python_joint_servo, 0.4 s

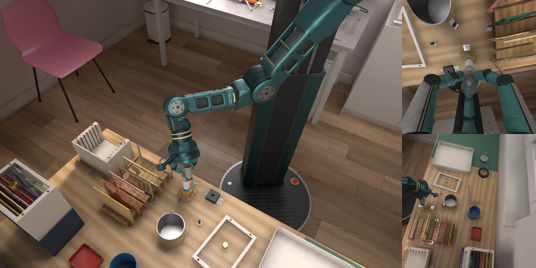R joints 74 29 66 40 -92 94, 274 -422 147, -1 0 -100, -97 -25 1, 23, tips 0 -19 151, 18 10 151, -18 10 151. Torso joints 821. Base. Camera 815 -384 959, -65 2 -76, 3 100 0
arm.servo_j([1.289, 0.502, 1.145, 0.693, -1.614, 1.647])
arm.gripper.move(0.023)
arm.move_thumb(0.000, -0.019, 0.151)
arm.move_index(0.018, 0.010, 0.151)
arm.move_middle(-0.018, 0.010, 0.151)
torso.move(0.821)
base.move(0.000, 0.000, 0.000)

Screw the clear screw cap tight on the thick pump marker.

arm.servo_j([1.227, 0.327, 1.426, 0.423, -1.200, 2.455])
arm.gripper.move(0.009)
arm.move_thumb(0.000, -0.002, 0.143)
arm.move_index(-0.004, -0.003, 0.138)
arm.move_middle(0.004, -0.003, 0.138)
